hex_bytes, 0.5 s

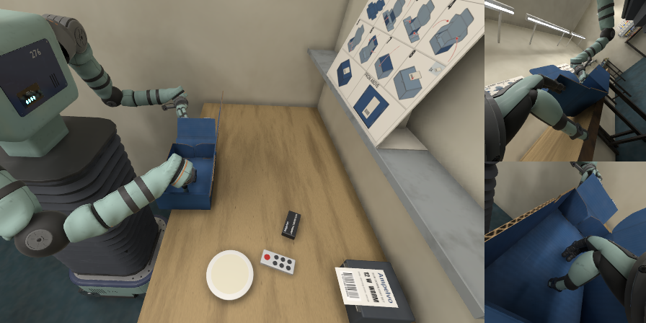R -164 590 497, 1 100 0, 8 0 100, 48, tips 13 9 105, 18 69 105, 4 69 105. L -231 538 794, 27 67 -69, -25 74 62, 81, tips 12 10 103, 18 -87 105, 3 -90 105. Base. Camera 1405, 2 68 73, 100 -3 0

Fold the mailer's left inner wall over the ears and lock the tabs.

7FC8018028008008005AE8008008008008008007FF80F7FD7044949737F8A3EA160008008008007FF7ED7FA800800800800800800
